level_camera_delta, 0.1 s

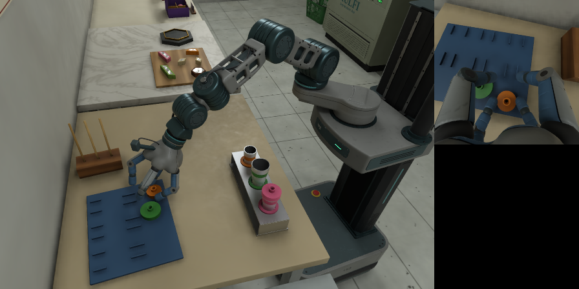R -186 694 585, -48 83 -27, 17 39 91, 60, tips 0 -39 157, 40 0 157, 0 40 157, -41 0 157. Base. Camera 735, 1 67 74, 100 -2 0

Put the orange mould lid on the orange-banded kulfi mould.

R500501500500500500482t500503499i494500498m500493498r507500499 B500500500
